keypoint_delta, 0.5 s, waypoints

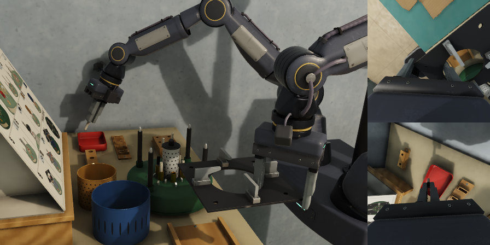R -267 456 1240, -42 90 -12, 61 38 69, 7. L 192 365 650, 1 100 1, -88 0 47, 75. Base. Camera 546, 2 35 94, 100 -5 0

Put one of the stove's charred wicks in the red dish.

R500510499504501503496497494 L501499500506498496489500505 B500500500
